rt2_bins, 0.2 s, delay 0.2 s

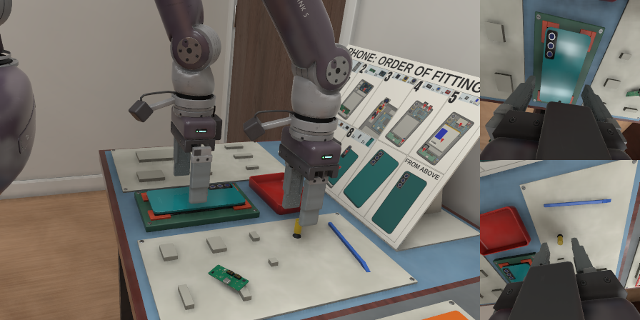R 524 -154 51, 1 0 -100, -2 -100 0, 45. L 383 -21 50, -1 1 -100, -1 -100 -1, 94. Base. Camera 194 -640 362, 38 84 -38, 92 -38 8

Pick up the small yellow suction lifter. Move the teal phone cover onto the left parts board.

0 128 128 119 129 128 120 173 128 128 122 127 128 128 0 128 128 128
